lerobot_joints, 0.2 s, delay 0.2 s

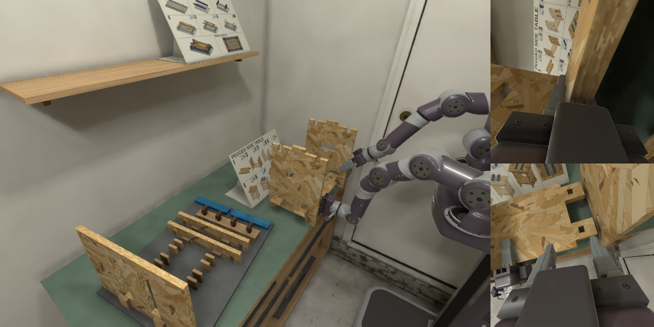R joints -13 -6 90 65 53 -17 -35, 516 -135 999, 67 -8 -74, -14 -99 -2, 60. L joints -21 86 33 52 20 -83 -91, 611 57 878, 100 -2 0, 0 -2 -100, 23. Torso joints 818. Base. Camera 267 1043 1678, 52 -68 -52, -80 -60 0
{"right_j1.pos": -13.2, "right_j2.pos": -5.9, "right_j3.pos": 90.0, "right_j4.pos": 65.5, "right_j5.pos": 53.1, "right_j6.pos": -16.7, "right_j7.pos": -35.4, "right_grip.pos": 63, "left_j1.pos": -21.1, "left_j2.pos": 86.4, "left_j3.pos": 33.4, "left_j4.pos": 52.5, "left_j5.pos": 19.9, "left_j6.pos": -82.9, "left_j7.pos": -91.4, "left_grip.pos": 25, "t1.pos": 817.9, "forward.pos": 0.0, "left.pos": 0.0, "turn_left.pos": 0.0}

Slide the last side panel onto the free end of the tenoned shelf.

{"right_j1.pos": -2.4, "right_j2.pos": -4.9, "right_j3.pos": 96.7, "right_j4.pos": 72.0, "right_j5.pos": -2.7, "right_j6.pos": -33.6, "right_j7.pos": 1.2, "right_grip.pos": 63, "left_j1.pos": -21.4, "left_j2.pos": 86.4, "left_j3.pos": 33.5, "left_j4.pos": 52.4, "left_j5.pos": 20.5, "left_j6.pos": -83.1, "left_j7.pos": -90.2, "left_grip.pos": 0, "t1.pos": 818.1, "forward.pos": 0.0, "left.pos": 0.2, "turn_left.pos": 0.0}
